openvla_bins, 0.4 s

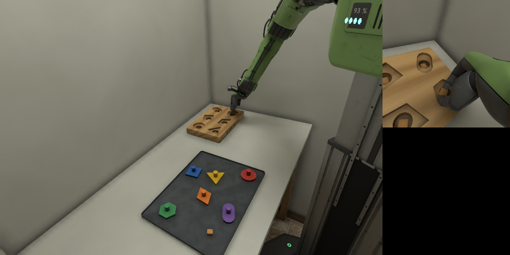R 226 -94 1209, -15 85 51, 3 -51 86, 5, tips 15 32 124, 16 60 125, 7 45 63, -10 43 56. Base. Camera 632, -9 -85 -52

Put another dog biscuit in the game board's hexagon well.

134 123 141 134 140 147 0 128 128 128 128 128 128 128 128 128 128 128 128 128 128 128
